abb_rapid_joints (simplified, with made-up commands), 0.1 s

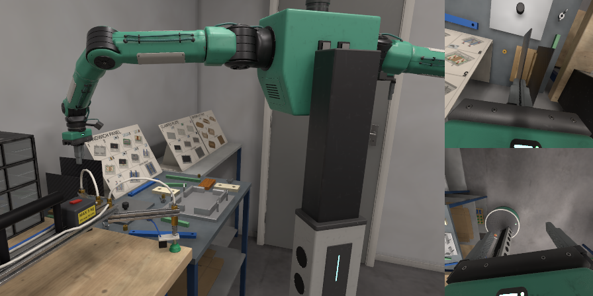R joints 110 111 -97 137 -86 103 -133, 285 -486 463, 0 0 -100, -35 -94 0, 110. L joints 81 86 -117 67 -75 57 -145, 392 787 204, -1 -1 -100, -85 53 1, 1. Torso joints 921. Base. Camera -882 582 550, 93 -28 -24, -28 -96 2
T_ROB_R: MoveAbsJ [110.2,111.3,-97.1,136.8,-86.1,103.4,-133.1], v10, fine, tool0;
T_ROB_R: g_MoveTo 110.0;
T_ROB_L: MoveAbsJ [80.8,85.9,-117.3,67.3,-74.5,57.2,-145.0], v10, fine, tool0;
T_ROB_L: g_MoveTo 1.3;
Set_torso [920.5];
Set_base [0.0,0.0,0.0];

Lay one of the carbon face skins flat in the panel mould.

T_ROB_R: MoveAbsJ [110.2,111.1,-97.2,136.7,-86.1,103.3,-133.1], v10, fine, tool0;
T_ROB_L: MoveAbsJ [81.9,88.9,-115.5,76.3,-78.3,60.7,-129.4], v400, fine, tool0;
T_ROB_L: g_MoveTo 0.1;
